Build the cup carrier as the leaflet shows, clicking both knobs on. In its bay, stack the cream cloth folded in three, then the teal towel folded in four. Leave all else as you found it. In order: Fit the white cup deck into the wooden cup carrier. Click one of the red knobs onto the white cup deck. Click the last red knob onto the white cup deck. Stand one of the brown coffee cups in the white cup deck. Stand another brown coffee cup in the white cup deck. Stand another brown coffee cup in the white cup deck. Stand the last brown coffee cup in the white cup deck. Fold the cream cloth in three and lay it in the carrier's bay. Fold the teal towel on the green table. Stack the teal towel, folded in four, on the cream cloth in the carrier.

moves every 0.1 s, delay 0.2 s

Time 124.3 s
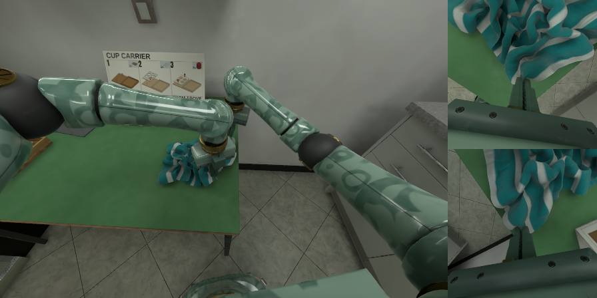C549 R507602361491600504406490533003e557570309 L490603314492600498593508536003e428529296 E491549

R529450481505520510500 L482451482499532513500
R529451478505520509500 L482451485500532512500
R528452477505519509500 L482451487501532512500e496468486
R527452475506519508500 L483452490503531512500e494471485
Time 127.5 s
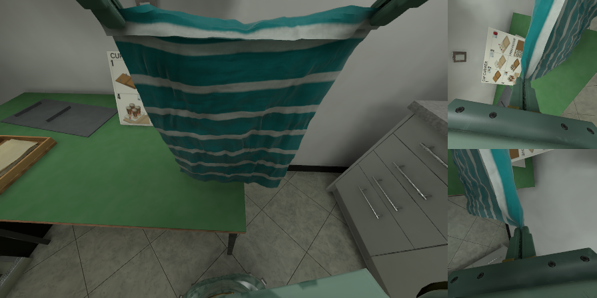C549 R546508312496573568496432573003e615499278 L469508307495574568505568427003e404491269 E491549

B499547494
B499552494
B499556493
B499559493
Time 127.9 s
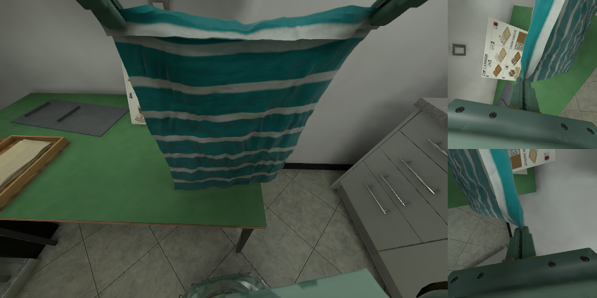C549 R546508312496573568496432573003e616498279 L469508307495574568505568427003e405491269 E491549

B499562492
B499564492
B499565492
B499566492
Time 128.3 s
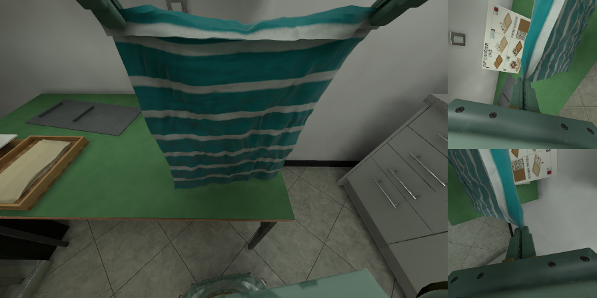C549 R546508312496573568496432573003e616498279 L469508307496574568505568427003e405491270 E491549

B499565491
B499564492
B499562492
B499560493
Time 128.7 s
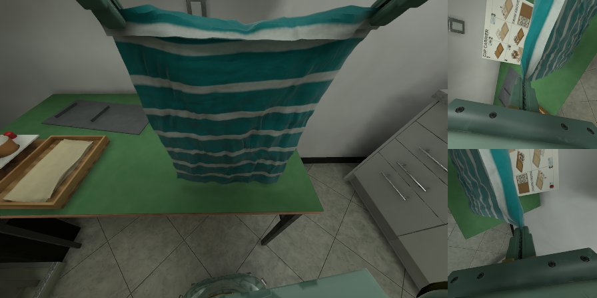C549 R546508312496573568495432573003e617498279 L469508307496573568505568427003e406491270 E491549

B499556493
B499552494
B499547494
B499541495
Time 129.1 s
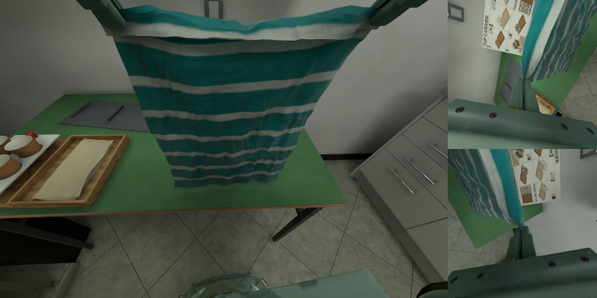C549 R546508312496573568495432573003e616498279 L469508307496573568505568427003e405491270 E491549

B499535495
B500529496
B500523497
B500516498
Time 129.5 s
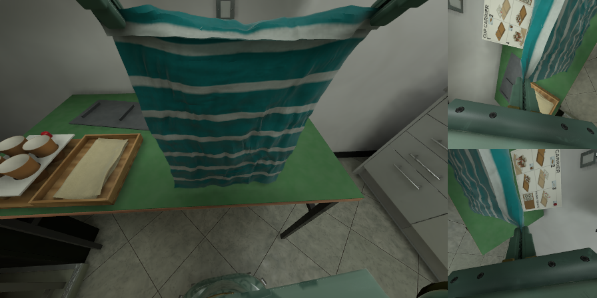C549 R546508312496573568495432573003e615498278 L469508307496573568505568427003e404491269 E491549

B500508499
hold
hold
hold
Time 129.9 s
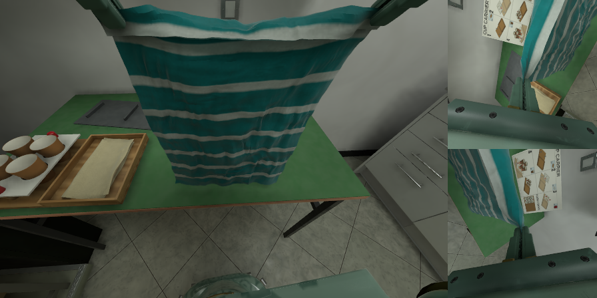C549 R546508312496573568495432573003e614498278 L469508307496573568505568427003e403491269 E491549

hold
hold
hold
hold
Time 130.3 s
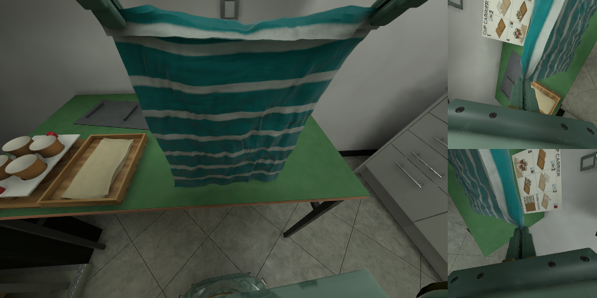C549 R546508312496573568495432573003e614498278 L469508307496573568505568427003e403491269 E491549

hold
hold
hold
hold
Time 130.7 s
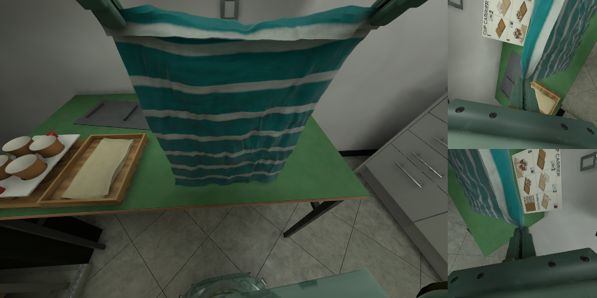C549 R546508312496573568495432573003e613498278 L469508307496573568505568427003e402491269 E491549

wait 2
R500505503 L500505503
R499511507 L500511507
R499520513 L499520513
R499525519 L498525519
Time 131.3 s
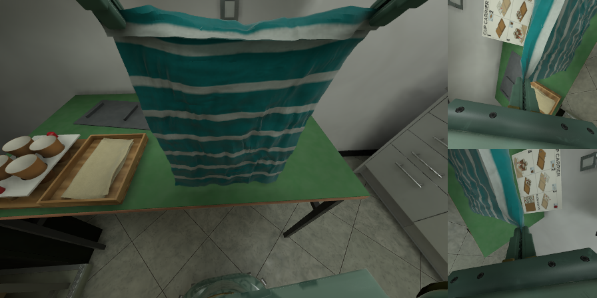C549 R546509312496573568495432573003e614499278 L469509308496573568505568427003e402492270 E491549

R498525528 L498524528
R497521536499499500500 L498520536499500500500e503532523
R497516542498500500500 L497516542498500500500
R497514546497500500500 L497515546498500500500
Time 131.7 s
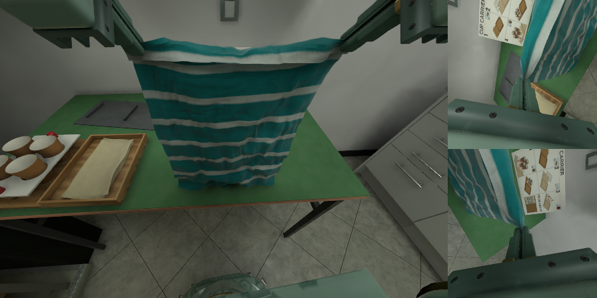C549 R546518320496573568496432573003e614506284 L468518315496574568505568427003e402500276 E491549

R497517546498500500500 L497518546498501500500
R497523544498500500500 L497524545498500500500e511540520
R497532542498500500500 L497532542498500500500
R498538541498500500500 L497539540498500500500
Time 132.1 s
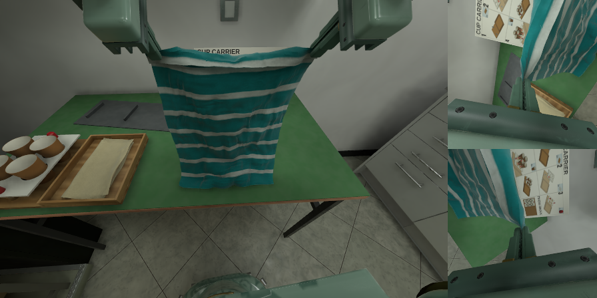C549 R544525339496576564495436576003e611515292 L467525334496576564505565424003e405514285 E491549

R498542540498500500500 L497542539498500500500
R497543538498500501500e489534514 L497544538498500500500
R497544536498500501500 L497545536498500500500
R498545533497500500500 L498545533498500500500
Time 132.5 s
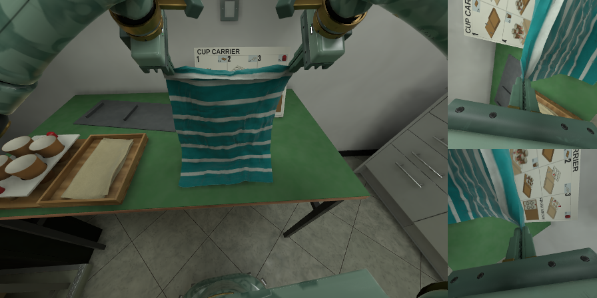C549 R543541356497579561495439579003e607527299 L466541351496579561505561421003e410531291 E491549

R498545531497500500500 L498545531497500500500
R498545529496500500500 L498545529497501500500
R498545529496500500500 L498545529497501499500
R498543528497500500500 L498542527497500499500
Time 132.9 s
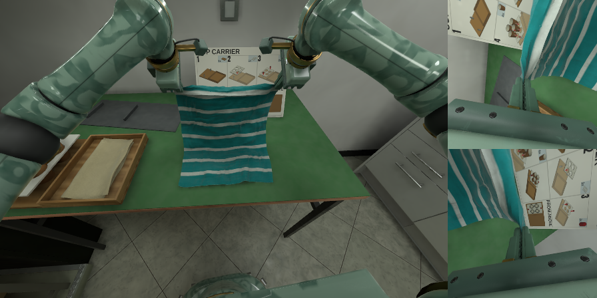C549 R542560370496582557495443582003e602539303 L465560366496582557505557418003e416546293 E491549

R498534522498500500500 L499533521497500500500
R499522514498500500500 L500521514
R500510506 L500509507500500500500
hold
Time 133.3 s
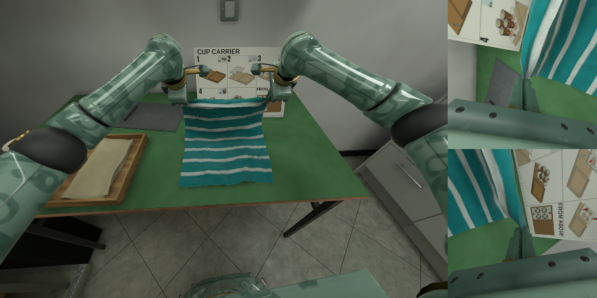C549 R542577381497585553495447585003e596548306 L464578376496585552505553415003e422553294 E491549

hold
hold
hold
hold
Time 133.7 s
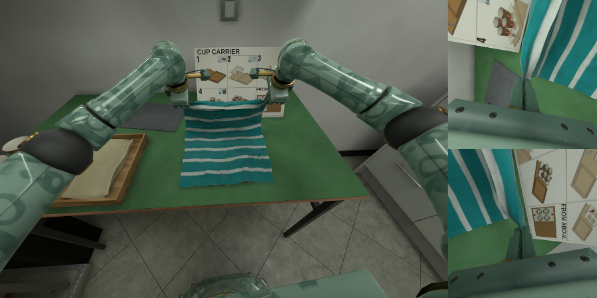C549 R542580383497585552495448585003e595549307 L464580379496585552505553415003e423553294 E491549

hold
hold
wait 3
R499503487497500500500 L499503486497500500500
R498508472494500499500 L498508471493500499500
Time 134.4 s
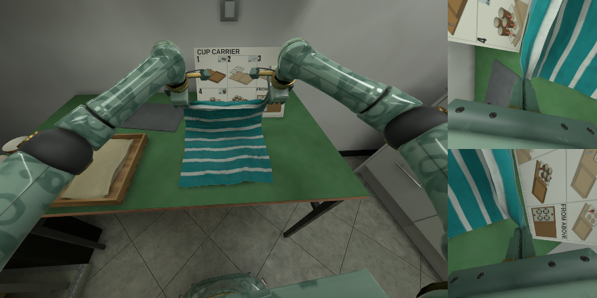C549 R542580383497585552495448585003e595549307 L464580379496585552505553415003e423553294 E491549

R496512455490500499500 L497512455490500499500
R496516444487500499500 L496516444487500499500
R497522440486500499500 L497521440485500499500
R499527441485500499500 L499527441484500499500
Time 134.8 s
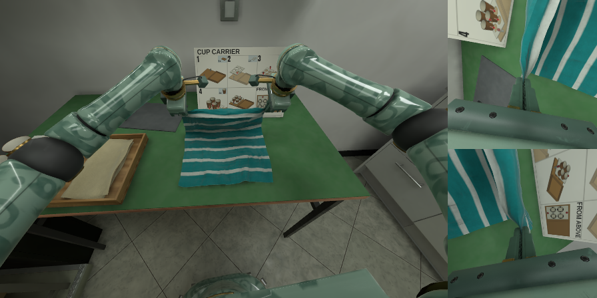C549 R541584370497590544494456590003e598549305 L463584365497590544506545411003e418556292 E491549

R501532445484500499500 L501532444484500500500
R503536448484500499500 L503536448484500500500
R503536455485500499500 L503537454485500499500
R503536461486500499500 L503536461486500499500
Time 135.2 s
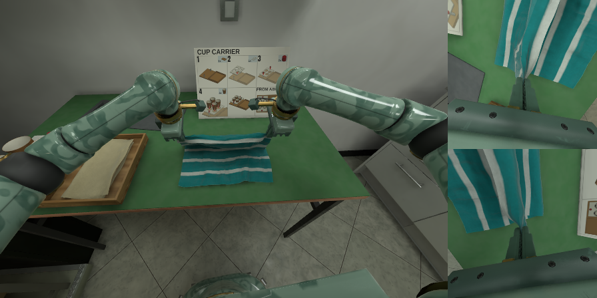C549 R540596347498597525494475597003e604550301 L463595342498597525506526403003e408561287 E491549

R502535468488500499500 L502535467488500499500e497518491
R501533473489500500500 L502533473489500499500e499520491
R501529480492500500500 L501530480491500499500
R501525487494500500500 L500525487494500500500
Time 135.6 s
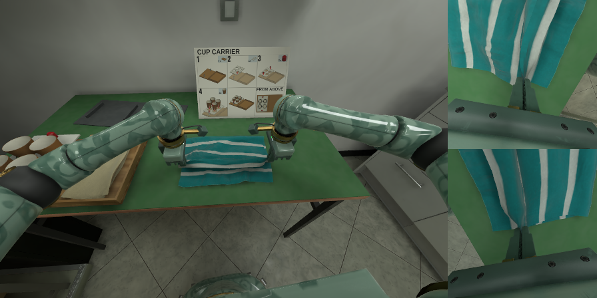C549 R541610332500600507494493600003e607555298 L464610327499600508506508400003e405567283 E491549

R500518493 L500518493497500500500
R500511498 L501511498
R500509498
L500501501
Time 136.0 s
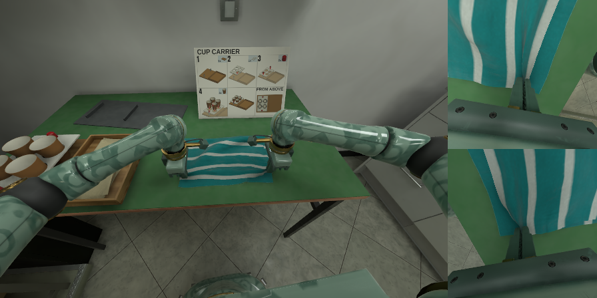C549 R542618328500600501494499600003e607559296 L464620322500600500506500400003e405573281 E491549

hold
hold
hold
R500500499500500500510 L500500499500500500510
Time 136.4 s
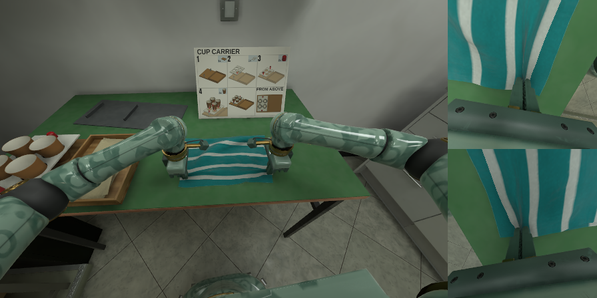C549 R542621327500600500494500600003e607560296 L464620322500600500506500400003e405573280 E491549

R500500497500500500516 L500500497500500500516
R500500495 L500500495
R500499494500500500509 L500500494500500500509
R500498493 L500499493
R500496494500500500503 L501497493500500500503
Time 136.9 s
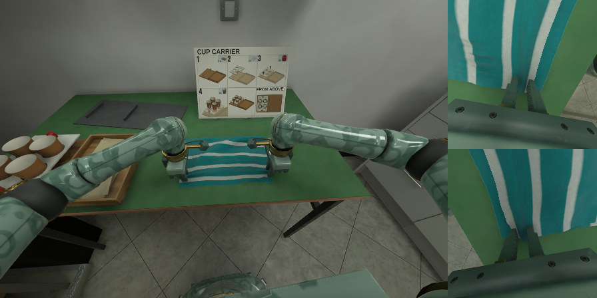C549 R542621326500600500494500600019e607560296 L464620321500600500506500400019e405574280 E491549

R500488495 L501488494
R499480498500502500500 L502480496500498500500
R491478508500510500500 L508478497500490500500
R482481519500519501500 L517481498500481500500
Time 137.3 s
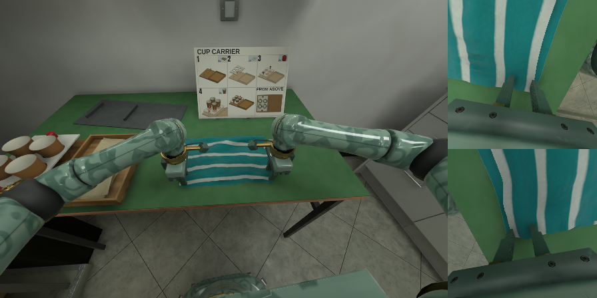C549 R542618324500600500494500600030e608559295 L465618319500600500506500400031e404572280 E491549

R474485529500528502500 L525485498499472500500
R469488535500534503500 L529489498499466500500e520485516
R466491538501536503500 L532492497500463500500e523488514
R466494538501537502503 L532494497500463500503
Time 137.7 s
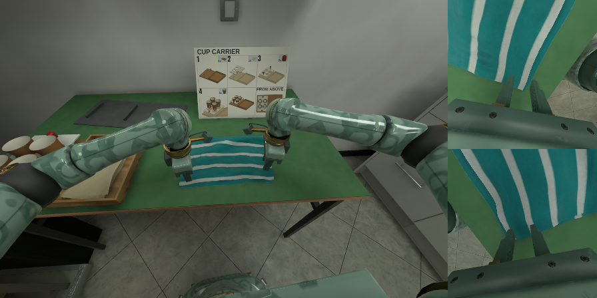C549 R535611331499600500519500598030e602555301 L471611318500600500531500405031e407564285 E491549

R467494537502536502500 L531493498500464500500
R468493537503535502516 L530493497500465499517
R470493535503533502500 L528493497500467499500
R472493532502532502500 L526493497500469500500e522488508
